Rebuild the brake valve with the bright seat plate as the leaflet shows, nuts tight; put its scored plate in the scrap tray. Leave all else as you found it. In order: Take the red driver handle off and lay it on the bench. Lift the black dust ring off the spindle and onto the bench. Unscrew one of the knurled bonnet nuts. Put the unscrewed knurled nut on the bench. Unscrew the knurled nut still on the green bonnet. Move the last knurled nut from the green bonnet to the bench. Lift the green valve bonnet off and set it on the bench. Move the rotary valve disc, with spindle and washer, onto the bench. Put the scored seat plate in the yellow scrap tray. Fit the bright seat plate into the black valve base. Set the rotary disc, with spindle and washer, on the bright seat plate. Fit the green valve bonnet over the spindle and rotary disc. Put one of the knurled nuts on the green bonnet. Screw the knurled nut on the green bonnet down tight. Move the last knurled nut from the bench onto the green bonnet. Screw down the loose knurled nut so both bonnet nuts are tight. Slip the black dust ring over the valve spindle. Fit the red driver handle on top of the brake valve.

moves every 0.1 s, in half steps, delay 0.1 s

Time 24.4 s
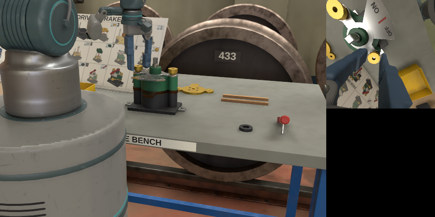C519 R475565537500600499408499461035e455428479

R499498516500624500500
R505498516502624500500
R508498514502624499500
R511496512500624500500
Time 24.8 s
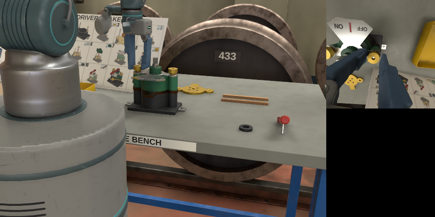C519 R476565541500600500417500555035e455429481

R513498510500624500500
R518498506503624500500
R518498499503624499500
R517496496502624500500
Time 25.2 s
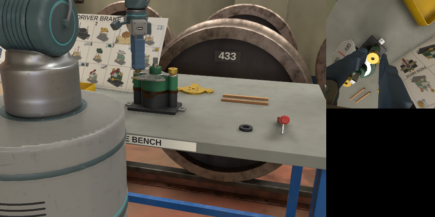C519 R479565543500600500489500599035e456431482

R516498494500624500500
R516498490500624500500
R514498487499624498500
R508498481499624498500
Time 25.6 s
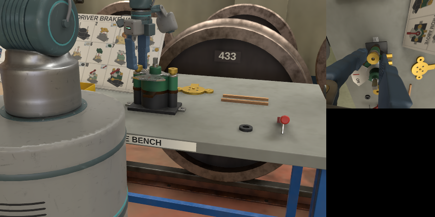C519 R483565542500600500569500572035e458431482

R504498480500622500500
R497498483500604500500
R493498488500578500481
R493500493500542500500
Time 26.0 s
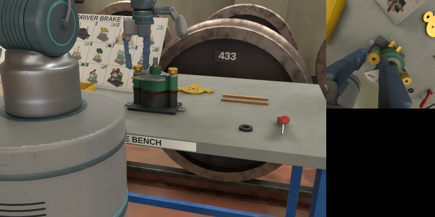C519 R483565539500600500600500502035e458430480

R496498496500516498500
hold
hold
hold
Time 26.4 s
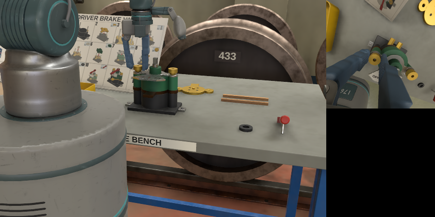C519 R483565538501600500599499488029e458429480

R496498500498472500500
R496498502498440500500
R494498506500408500500
R493498508500388500500
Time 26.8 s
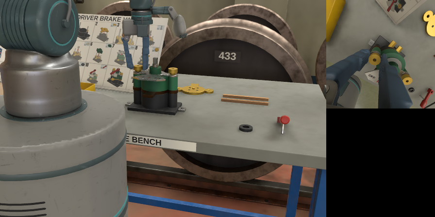C519 R483565539501600500600499507029e458430480

R490498508500376500500
R488498507500374500500
R486498505500374500500
R486498502500372500500
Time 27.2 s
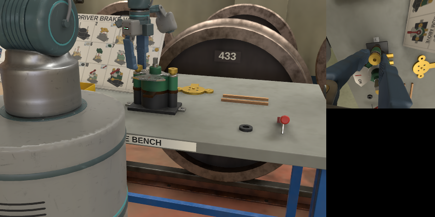C519 R481565542501600500555499584029e457430481

R487498500500372500500
R487498497498372501500
R488498494498374500500
R489498492498374500500
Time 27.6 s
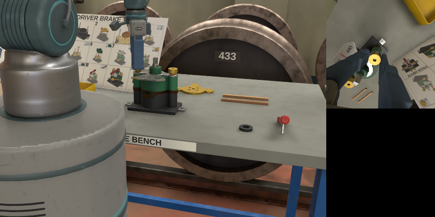C519 R478565542500600501481499598029e456430481

R491498490498374499500
R493498490498372499500
R495498488499372499500
R498498488499372498500
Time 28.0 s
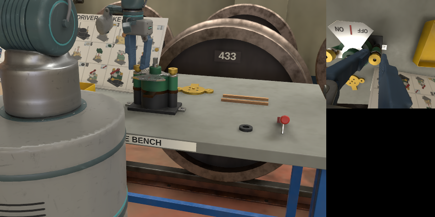C519 R476565539499600501408499539029e455429480

R500498487499374498500
R503498488500374498500
R505498491500372498500
R507498492499372497500
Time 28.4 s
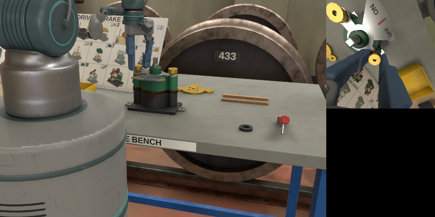C519 R476565536499600500411499454029e455428479

R509498494499372497500
R510498496500374497500
R512498500501374497500
R511498502501372497500
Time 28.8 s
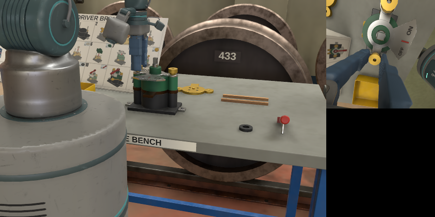C519 R479565535499600499478499402029e456428478

R511498505502372498500
R509498507502376498500
R506498506503396499500
R501498505503420499510
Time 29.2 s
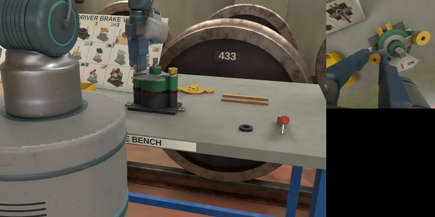C519 R482565536500600499560499420029e457429479

R499498502503454500506
hold
hold
hold
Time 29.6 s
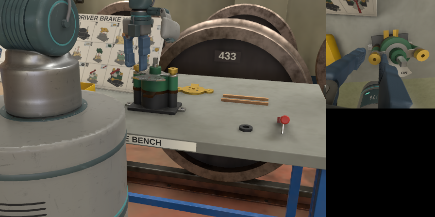C519 R483565536500600500579499439035e458429479

R496498501500498500500
R497498500500502500500
R496496495500526500500
R495496491500554500500
